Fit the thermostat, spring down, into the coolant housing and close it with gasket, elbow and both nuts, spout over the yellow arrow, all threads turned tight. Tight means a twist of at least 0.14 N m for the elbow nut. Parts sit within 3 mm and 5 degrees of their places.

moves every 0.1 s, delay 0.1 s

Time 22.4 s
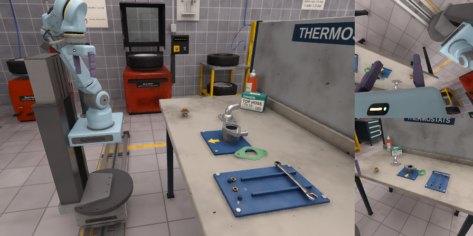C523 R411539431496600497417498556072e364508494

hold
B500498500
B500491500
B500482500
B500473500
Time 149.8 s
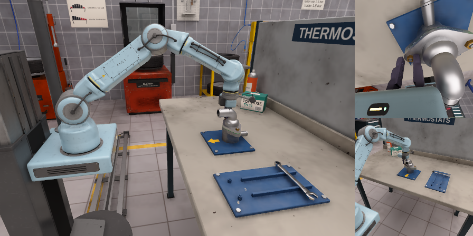C523 R553593453500600500530500405020e478511458

R504500503500440500500
R503500503500442500500
R502499504500441500500
R502499504500444500500
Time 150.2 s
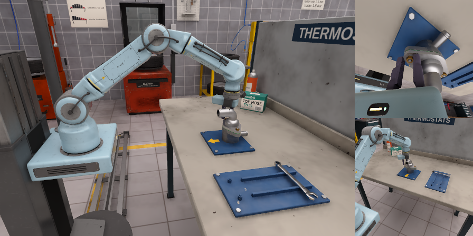C523 R554593454500600500589500454020e479511453

R501500504500451500500
R499500503500463500500
R497500502500476500500
R497500500500488500480
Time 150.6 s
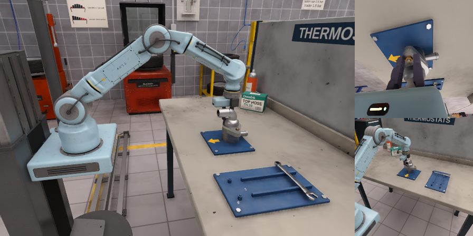C523 R555593456500600500596500529020e479510447

hold
hold
R500500500500500500500
hold
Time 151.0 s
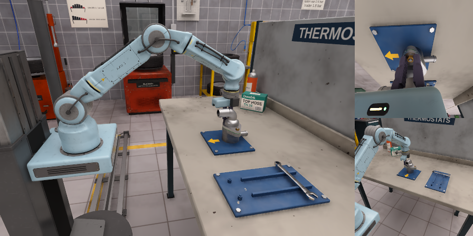C523 R554593456500600500593500536013e479510447

R500500500
R500500500500504500500
R500501499500524500500
R500501498500545500500e499501507
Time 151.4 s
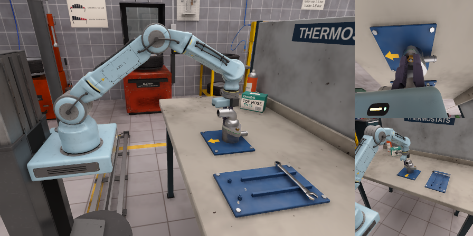C523 R554593456500600500594500534013e479510447

R499501497500555501500
R499501497500558501500
R498501498500559500500
R497501498500559500500
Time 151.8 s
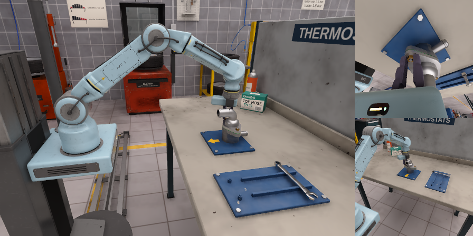C523 R554593454500600499586500449013e478511454

R497501499500558501500
R496501500500556501500
R497501500500548500500
R497501501500539500500
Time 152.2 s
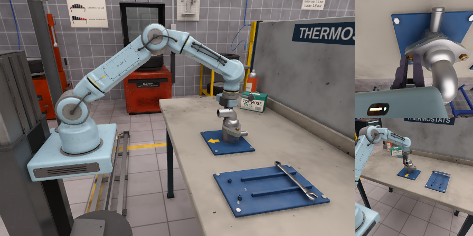C523 R553593454500600500527500404013e477512460

R498501501500526500500
R499501501500513500510
R499501501500505500508
hold
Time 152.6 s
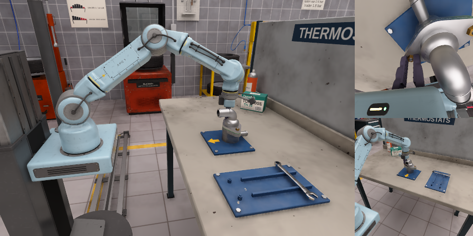C523 R552593453500600499485499401020e477512464

R500501502
R500501502501497500500
R502501500501477500500
R503501499500454500500
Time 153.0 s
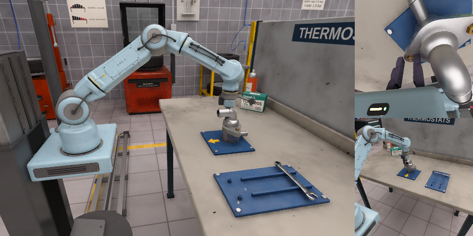C523 R552593453500600500485500401020e477512464

R505500499500442499500e504496478
R505500501501442500500e504497477
R504500502501441500500
R503500504500441500500
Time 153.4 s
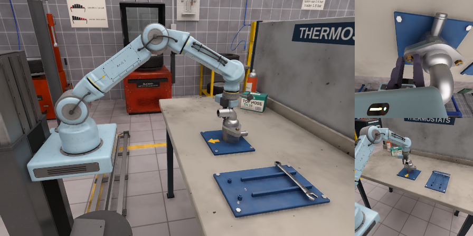C523 R554593454500600500567500426020e479511454

R502499505500442499500
R502499504500443499500
R500499503500450500500
R500500503500460500500
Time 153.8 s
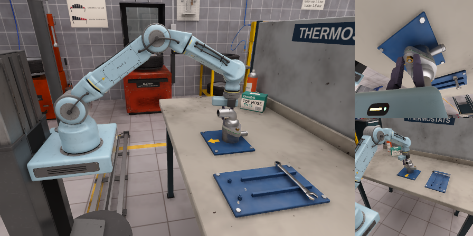C523 R555593455501600500600499503020e479511448

R498501502500475500500
R497500500500487500480
R498500500500495500500
hold
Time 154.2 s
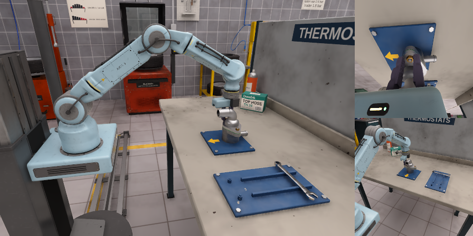C523 R554593456500600500593500536014e479510447

hold
R500501500500503500500
R500501500500522500500
R500501498500543501500
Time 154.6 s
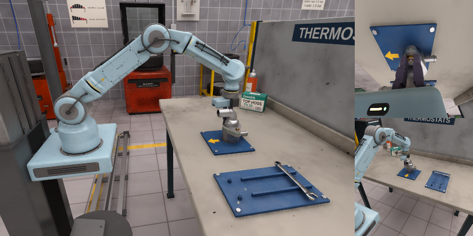C523 R554593456500600500595500531012e479510448

R500501498500548501500
R499501498500543500500e499501508
R499501499500529500500
R499501500500517500500
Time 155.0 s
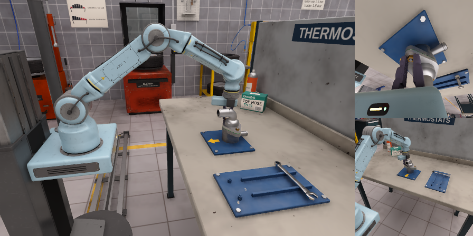C523 R554593455500600499595499468013e478510452

R499501500500508501500
hold
hold
R499501500501500500510
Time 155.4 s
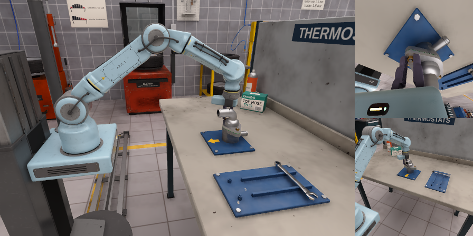C523 R554593455500600499591500459013e479511452

R499501500501500500509
hold
hold
hold
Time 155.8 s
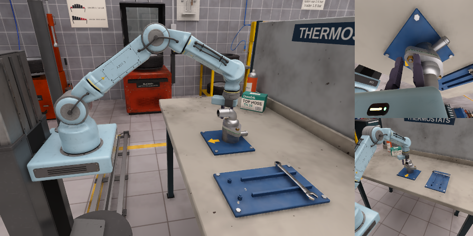C523 R554593455501600500591500459022e479510452

hold
R500496499
R501489499
R500477499
R497468499
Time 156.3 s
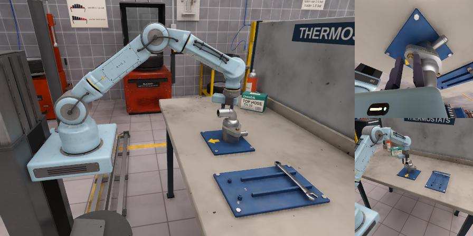C523 R554588455500600500591500459022e478509452

R494459499500500499500
R491456497500500497500
R488456493500500493500
R485457489501500488500
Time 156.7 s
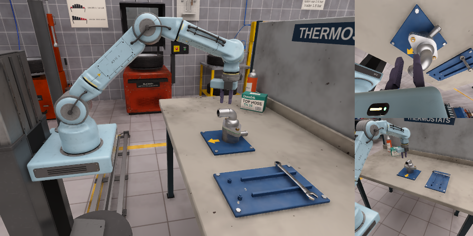C523 R551572453504600500591497459022e472502451

R482460485502500483500
R481464482502500481500
R483469483502500482500
R487476487502500485500
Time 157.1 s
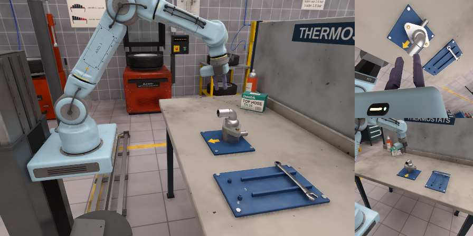C523 R543554446532595504587473458022e448483445

R491484491501500490500
R494490494501500494500
R498496497500500497500
hold
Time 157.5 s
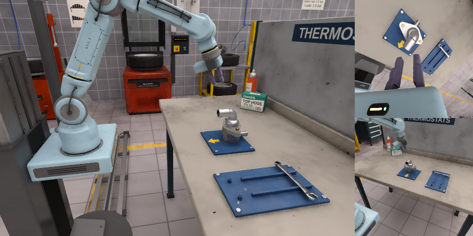C523 R540549443542591505583464458022e441479443

hold
hold
hold
hold
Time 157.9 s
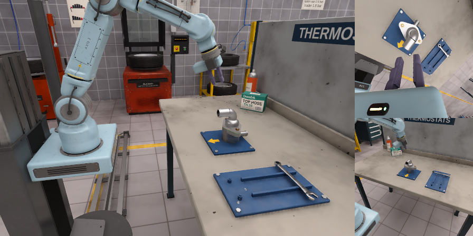C523 R540549443542591505583464458022e440479443

hold
hold
hold
hold
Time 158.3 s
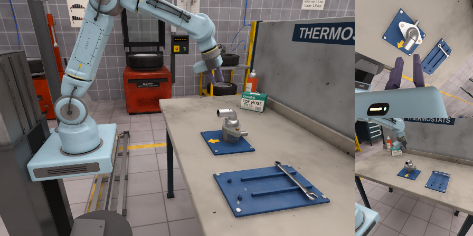C523 R540549443542591505583464458022e441479443

done
